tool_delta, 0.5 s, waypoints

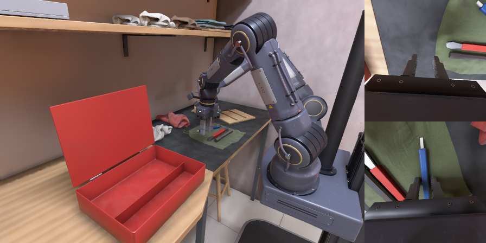R 161 456 1038, 0 100 0, -45 0 89, 24. L 114 383 840, 0 100 0, 63 0 77, 34. Base. Camera 471, 1 38 93, 100 -2 0

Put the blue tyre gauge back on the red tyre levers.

R500500500500500500496 B500500500
